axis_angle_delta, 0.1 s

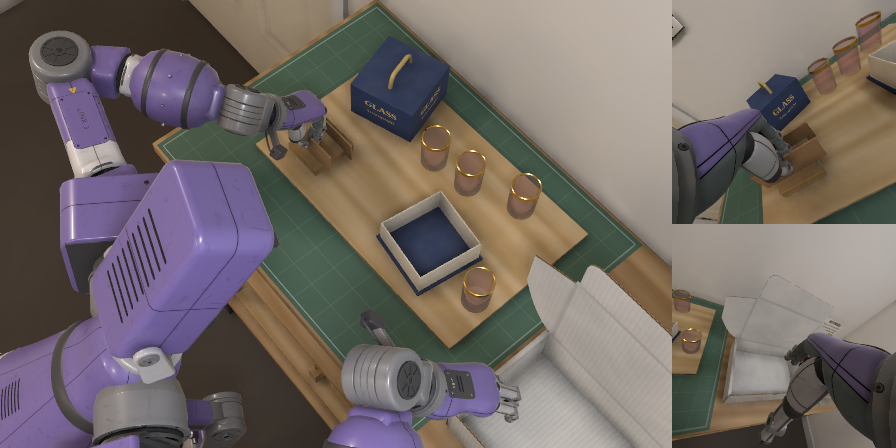R 492 -139 300, 0 0 -100, 100 0 0, 96, tips 15 -12 123, 21 106 124, 4 106 125, -13 107 122. L 366 448 65, 5 4 -100, -84 -54 -6, 0, tips 15 -39 124, 23 -52 125, 6 -52 124, -10 -40 61. Base. Camera 316 -478 1463, 4 47 -88, 99 -15 -3

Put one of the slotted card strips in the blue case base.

right position: 0.0 0.0 0.0
left position: 1.1 -1.4 3.1; rotation: 0.02 -0.07 1.00 0.5; thumb: 0.2 -1.5 -0.6; index: -0.1 0.8 -0.3; middle: 0.0 0.7 -0.4; ring: 0.0 0.0 -0.2
base: 0.0 0.0 0.0
